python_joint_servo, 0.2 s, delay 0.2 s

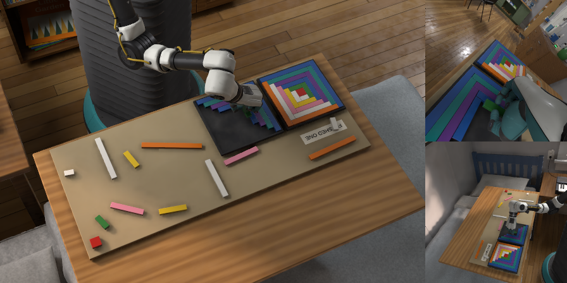R joints 26 17 94 45 -92 -44, 525 -246 50, 0 0 -100, 61 79 0, 5, tips 17 32 107, 18 59 108, 7 45 62, -10 43 56, -22 42 51. Torso joints 347. Base. Camera 842 -1227 1563, -20 47 -86, 89 45 4
arm.servo_j([0.450, 0.293, 1.636, 0.785, -1.599, -0.766])
arm.gripper.move(0.005)
arm.move_thumb(0.017, 0.032, 0.107)
arm.move_index(0.018, 0.059, 0.108)
arm.move_middle(0.007, 0.045, 0.062)
arm.move_ring(-0.010, 0.043, 0.056)
arm.move_little(-0.022, 0.042, 0.051)
torso.move(0.347)
base.move(0.000, 0.000, 0.000)

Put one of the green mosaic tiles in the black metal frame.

arm.servo_j([0.443, 0.295, 1.625, 0.783, -1.582, -0.769])
arm.gripper.move(0.000)
arm.move_thumb(0.017, 0.036, 0.104)
arm.move_index(0.019, 0.053, 0.105)
arm.move_middle(0.007, 0.045, 0.063)
arm.move_little(-0.021, 0.041, 0.051)
